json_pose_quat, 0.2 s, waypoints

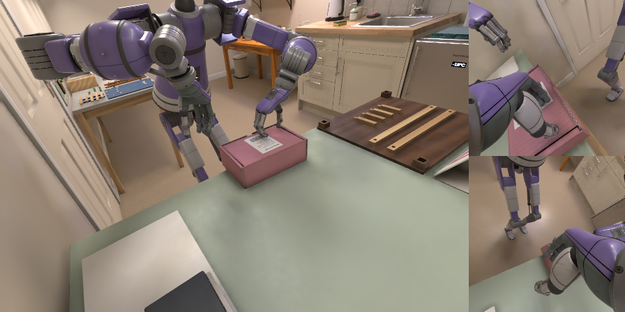R 412 -246 973, 16 -30 -94, -44 83 -34, 51, tips 15 13 124, 21 80 125, 4 80 126, -13 80 122. L 446 14 874, 2 6 -100, 30 95 6, 47, tips 15 -16 124, 21 -78 125, 4 -77 125, -12 -78 121. Base. Camera 949 -505 1261, -68 48 -56, 64 75 -14
{"right": {"position": [0.412, -0.246, 0.973], "rotation": [0.043, -0.236, 0.956, -0.169], "gripper": 0.051, "thumb": [0.015, 0.013, 0.124], "index": [0.021, 0.080, 0.125], "middle": [0.004, 0.080, 0.126], "ring": [-0.013, 0.080, 0.122]}, "left": {"position": [0.446, 0.014, 0.874], "rotation": [0.007, 0.151, 0.988, 0.031], "gripper": 0.047, "thumb": [0.015, -0.016, 0.124], "index": [0.021, -0.078, 0.125], "middle": [0.004, -0.077, 0.125], "ring": [-0.012, -0.078, 0.121]}, "base": [0.000, 0.000, 0.000]}

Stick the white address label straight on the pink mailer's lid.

{"right": {"position": [0.412, -0.246, 0.972], "thumb": [0.015, 0.014, 0.124], "index": [0.021, 0.080, 0.126], "ring": [-0.013, 0.081, 0.122]}, "left": {"position": [0.446, 0.015, 0.871], "rotation": [0.005, 0.151, 0.988, 0.033], "middle": [0.004, -0.078, 0.126]}}
